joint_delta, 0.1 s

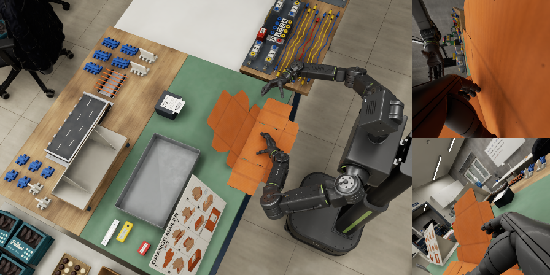R joints 24 46 -30 74 143 -57 -11, 527 -213 143, -21 97 -9, 98 21 0, 81, tips 13 -11 103, 18 88 105, 3 90 106, -11 90 102, -23 87 86. L joints 63 33 -112 105 -23 -40 37, 492 12 12, 79 4 -61, -9 100 -5, 81, tips 12 11 103, 18 -89 104, 3 -90 105, -11 -90 102, -24 -88 86. Torso joints 784. Base. Camera 266 788 1853, 25 -34 -91, -90 -44 -8

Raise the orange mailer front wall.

R537500469521434503476500t500500500i500501499m500499500l500502500 L465532537552472463543482t502486502i501516502m500511500r500511500l500508504 T499
